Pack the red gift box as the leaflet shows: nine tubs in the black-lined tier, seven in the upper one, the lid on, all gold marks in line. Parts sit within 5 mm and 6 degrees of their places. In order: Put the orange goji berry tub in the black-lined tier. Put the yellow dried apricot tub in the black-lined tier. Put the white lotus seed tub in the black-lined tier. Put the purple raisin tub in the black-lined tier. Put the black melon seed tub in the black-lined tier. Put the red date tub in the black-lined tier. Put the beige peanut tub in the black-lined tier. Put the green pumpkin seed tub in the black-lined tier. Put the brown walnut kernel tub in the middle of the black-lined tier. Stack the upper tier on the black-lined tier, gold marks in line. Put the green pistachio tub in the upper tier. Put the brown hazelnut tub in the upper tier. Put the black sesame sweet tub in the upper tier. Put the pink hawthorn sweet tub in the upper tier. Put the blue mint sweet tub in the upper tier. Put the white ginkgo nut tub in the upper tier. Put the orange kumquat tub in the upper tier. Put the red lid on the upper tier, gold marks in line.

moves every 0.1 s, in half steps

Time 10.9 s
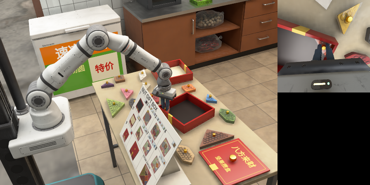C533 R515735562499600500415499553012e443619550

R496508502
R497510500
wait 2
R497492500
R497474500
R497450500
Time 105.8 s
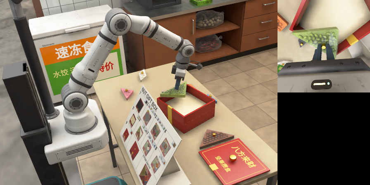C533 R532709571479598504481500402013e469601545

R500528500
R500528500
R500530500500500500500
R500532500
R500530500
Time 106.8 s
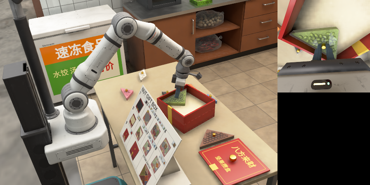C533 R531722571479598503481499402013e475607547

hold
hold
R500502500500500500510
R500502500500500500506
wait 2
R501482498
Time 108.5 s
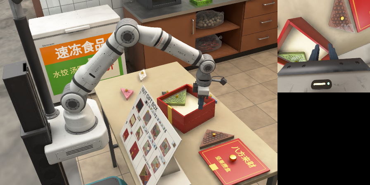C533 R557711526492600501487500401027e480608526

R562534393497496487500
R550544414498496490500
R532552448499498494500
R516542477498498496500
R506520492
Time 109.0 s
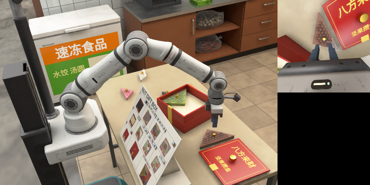C533 R568722508499600501490500401027e488618516

hold
R499500502
hold
R500516500501502498500
R499542502
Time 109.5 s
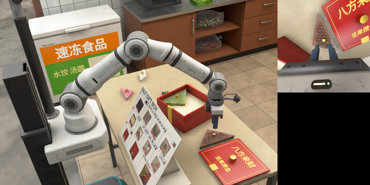C533 R568724507500600500490500401027e489619516

R500558500
R500560500
R500548500
R499534502
R500520500
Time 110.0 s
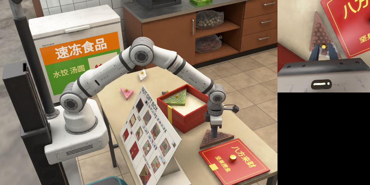C533 R568738507500600500489500401027e493625516

hold
hold
R499498502500500500473
hold
hold
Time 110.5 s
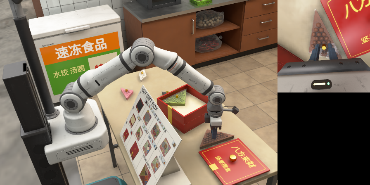C533 R568739507500600500489500401021e493626516

hold
hold
hold
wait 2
R498464499
R498426499
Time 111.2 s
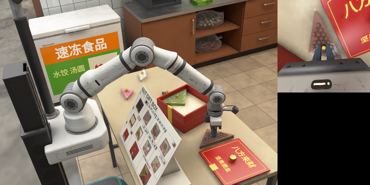C533 R568736507500600500490500401013e492624516

R495394503500502500500
R487382513500510500500
R464392538500532500500
R439414562502556501500
R425444576502572501500
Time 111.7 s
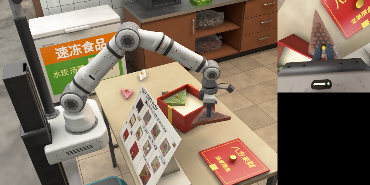C533 R561709515501600500467500406013e478607521

R421470580502580501500
R419490584502584501500
R419498584500584500500
R418502585500580500500
R419504584502574501500
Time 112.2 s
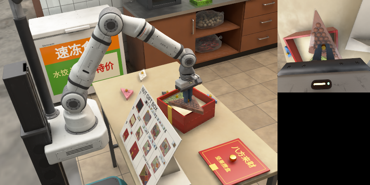C533 R541705535501600499414501449013e462594530

R433510567502556501500
R452516546502536501500
R475512524502518501500
hold
hold
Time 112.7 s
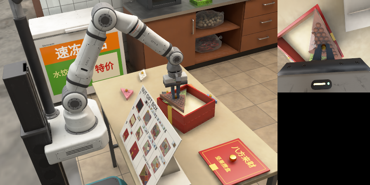C533 R528708548500600500401500484013e457591534

hold
R503506503
R504514501499500502500
R503526500
R500534497
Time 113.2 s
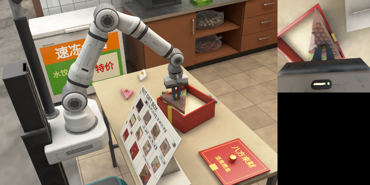C533 R529711548500600499401499484013e459593535

R497534497
R498532499
R500530500
R500526500
R496522502
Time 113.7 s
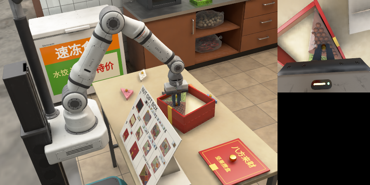C533 R529720548499600499401499484013e464596536

R493516502
R495508503
R499504502
R500502500
hold
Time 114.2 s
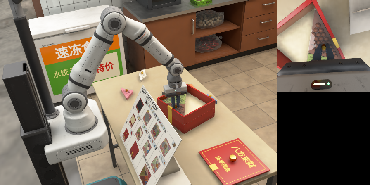C533 R528723549500600499401500484013e465597536

hold
R500502500502500501510
R500502500502500501506
hold
hold
R499480502
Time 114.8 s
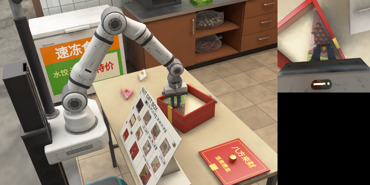C533 R528723549499600500401499484019e465597536

R498448506
R495436535
R490448582
R486468618500502500500
R485484629
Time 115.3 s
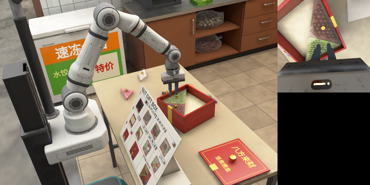C533 R526711564500600500401500484019e458593542

R485498629500502500508
R485508629
R484520627
R484534621503502500500
R488548596
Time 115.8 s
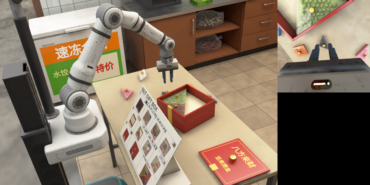C533 R522714599500600499401500486027e460600558

R494556557
R498544524
R499520507
hold
hold
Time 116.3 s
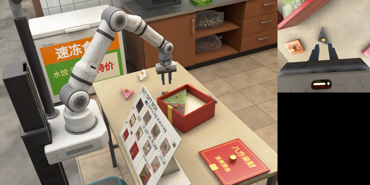C533 R521723607500600500401500486027e463605565

hold
R501530498500504500500
R503556497500506500500
R503566497
R501556498
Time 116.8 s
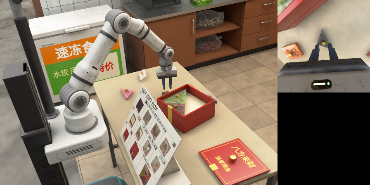C533 R522732606500600500401500489027e467609567

R498540499
R500526500
R500514500
hold
hold
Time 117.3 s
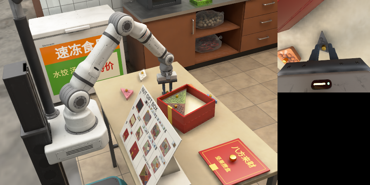C533 R522739606500600500401500489027e470613569

R500498500500502500473
hold
hold
hold
hold
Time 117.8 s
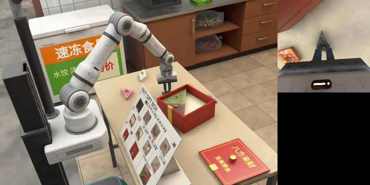C533 R522739606500600500401500490012e470613569

hold
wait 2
R498466499
R500432497500494500500
R504414493500470500500
R507416488500442500500
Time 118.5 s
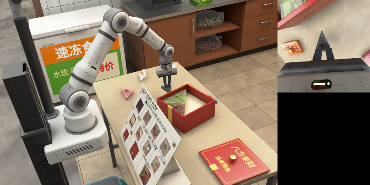C533 R522725605500600501403500474012e465607565

R511428483500426500500
R512440479500420500500
R515450476500418500500
R518458471500418500500
R520466470498418499500
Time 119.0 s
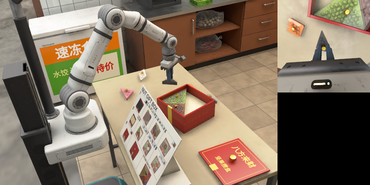C533 R526710599500600501448501415012e461600558

R522472466498418499500
R522478464500418500500
R522484464500418500500
R523488462498418499500
R524492461498418499500
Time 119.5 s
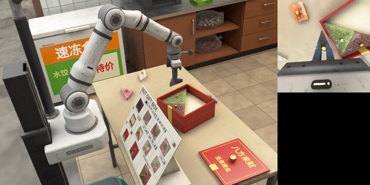C533 R532706589500600500522500402012e462599553

R524494461500418500500
R524498461499418502500
R524500461498418499500
R526500459498418499500
R525500456500418500500
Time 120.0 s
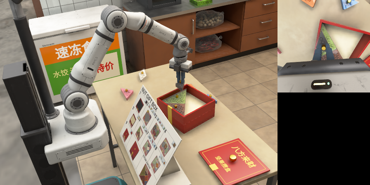C533 R538705579500600500579500439012e465599548

R528502453500418500500
R530504450498418499500
R532504448498418499500
R530510450498428499500
R527514457500442500500
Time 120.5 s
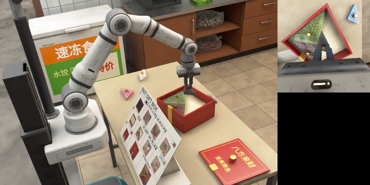C533 R547707564500600499599500514012e469601543

R515510476500466500500
R505502491
hold
hold
R500510500
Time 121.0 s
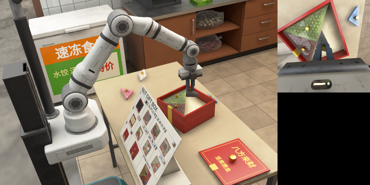C533 R549708562500600499597500524012e471602542

R500522500501500498500
R501528498
R501530498
R500532500
R499532502
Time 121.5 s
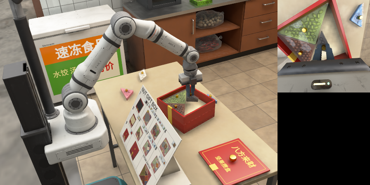C533 R549717562501600500597500524012e474605543

R497530500
R500526500
R500520500
R497516500
R496510502
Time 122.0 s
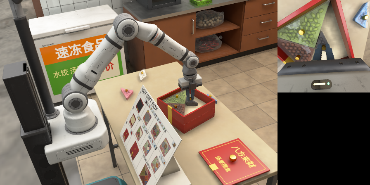C533 R548723562501600500597499524012e476607543

R497506500
hold
hold
hold
R500500500500500500510
R500500500500500500507
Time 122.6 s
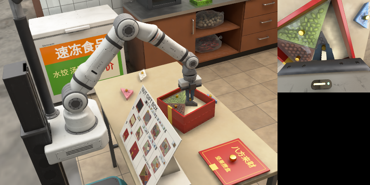C533 R548723562501600500597500524013e477608544

hold
hold
R499482502
R496454502
R475438515500504500500
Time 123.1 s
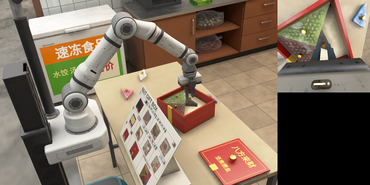C533 R547717563501600500597499523019e475606543

R440446539500510500500
R412464557500514500500
R400480566500518500500
R397492566499522502508
R399498567500522503500
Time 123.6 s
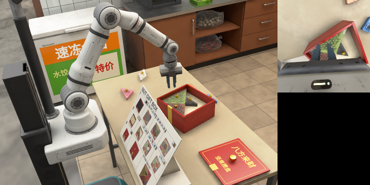C533 R523710579501600499600499507024e458595547

R397500566502524501500
R397500566502526501500
R397500566502526501500
R399502567502526501500
R397504566500526503500
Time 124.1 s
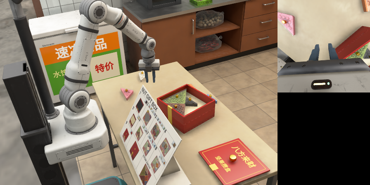C533 R498710595501600499599499486027e444589553

R396506567500524503500
R398512569502524501500
R399516567502524501500
R401522564502520501500
R407532561502518501500
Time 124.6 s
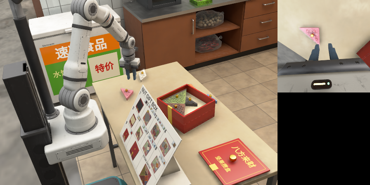C533 R468715614501600499593499463027e433589560

R426540550502514501500
R452546533500510503500
R476538517502506501500
R492518506
hold
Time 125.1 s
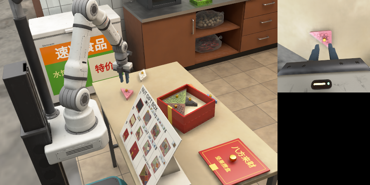C533 R459723621500600500590500457027e432592569

R500500500
hold
hold
R503528500
R504554498499502502500
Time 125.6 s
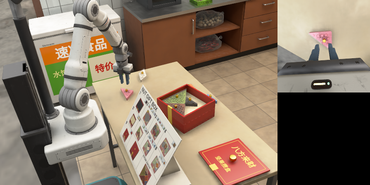C533 R459727620500600500590500457027e433593570

R504562498
R501554498
R498540499
R500526500
R500512500
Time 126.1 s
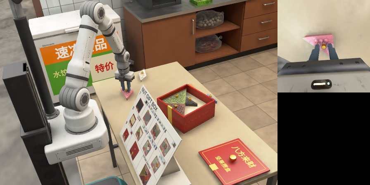C533 R460738620499600499590500456027e437600579

hold
hold
R500500500500500500473
hold
hold
R500498500
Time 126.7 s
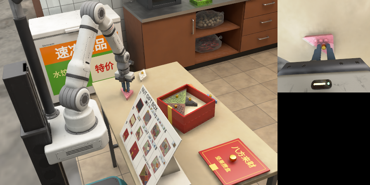C533 R460739620499600500590500456013e437600579

hold
hold
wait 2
R501464498
R507428495
R524402483500504500500
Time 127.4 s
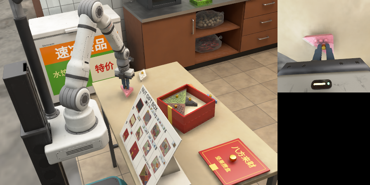C533 R460733620499600500590500456013e435596574

R545396470500508500500
R571410454500510500500
R588428443498512499500
R600448437498514499500
R606464434498516499500
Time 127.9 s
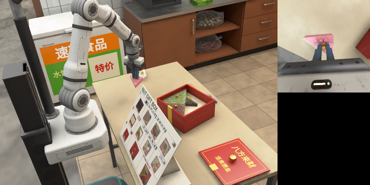C533 R480709607499600500585501448013e435587556

R608476431498518499500
R609484429498518499500
R612492429498518499500
R612498429500518500500
R612500429500518500500
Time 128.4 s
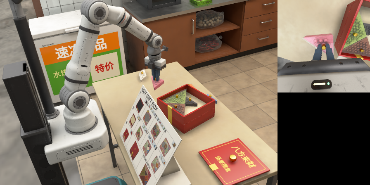C533 R509705589499600500575501434013e447590549

R611500428498518499500
R611502428498518499500
R611502430498516499500
R611502430498516499500
R611502430498516499500
